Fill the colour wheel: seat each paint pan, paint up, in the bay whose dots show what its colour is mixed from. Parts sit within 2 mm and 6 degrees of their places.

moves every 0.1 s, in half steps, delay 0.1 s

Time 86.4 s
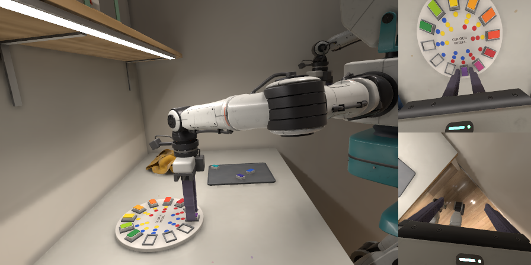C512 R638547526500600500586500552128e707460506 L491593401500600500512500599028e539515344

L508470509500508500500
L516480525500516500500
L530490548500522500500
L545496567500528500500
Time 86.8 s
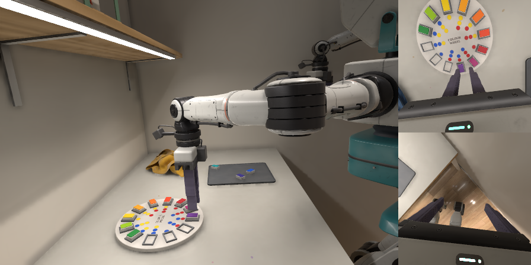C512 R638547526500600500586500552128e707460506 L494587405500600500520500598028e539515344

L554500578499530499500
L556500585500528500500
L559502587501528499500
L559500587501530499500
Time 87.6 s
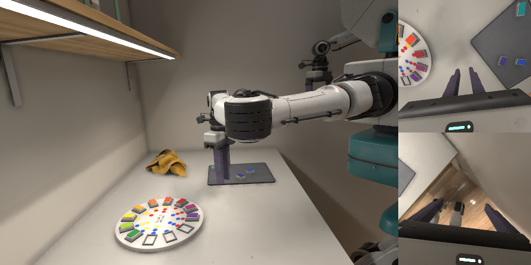C512 R638547526500600500586500552128e707460506 L519587442500600500561500579028e525522365

L557504586501530499500e475510588
L557508583500530500500
L549512574500528500500
L540518557501526499500
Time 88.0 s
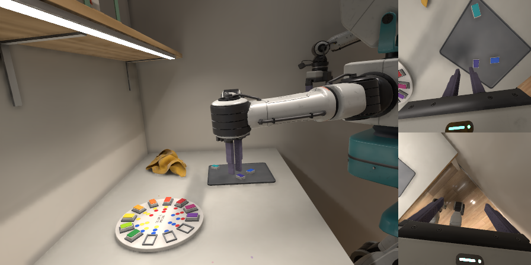C512 R638547526500600500586500552128e707460506 L531588461500600499577501563028e519524385

L525516535501520499500
L509512516503510500500
L503510505503504500500
L501508501500502500500
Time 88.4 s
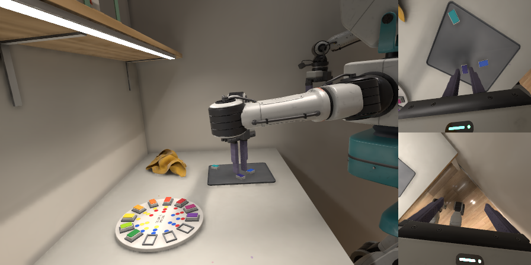C512 R638547526500600500586500552128e707460506 L536591467500600500584500554028e519527394

hold
L500502500
hold
hold
L500508500
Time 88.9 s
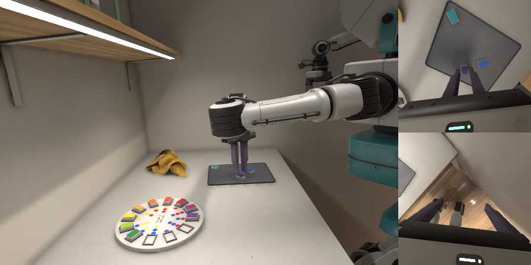C512 R638547526500600500586500552128e707460506 L536592467500600500585500553028e519527394

L499516501500498500500
L499518501
L500514500500500500486
L500508500
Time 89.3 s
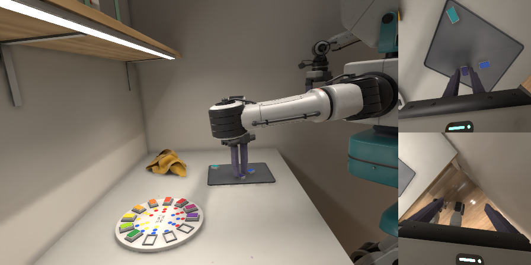C512 R638547526500600500586500552128e707460506 L536595468500600500584500554028e519528395

L500504500
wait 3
L500502500500500500494
hold
hold
L500484500
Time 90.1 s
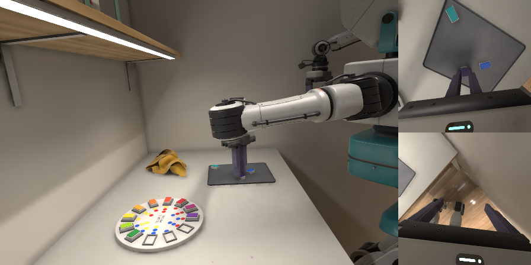C512 R638547526500600500586500552128e707460506 L536596468500600500584500554019e519528395

L500466497
L494458489500496500500
L484462475500494500500
L470478452500492500500
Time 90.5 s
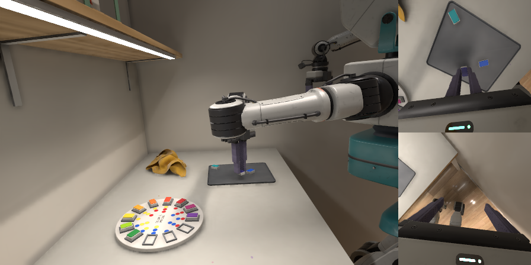C512 R638547526500600500586500552128e707460506 L535590467500600500584500555019e519527393

L455492433500490500500
L449498419500490500500
L446500414499490499500
L445500411499490499500
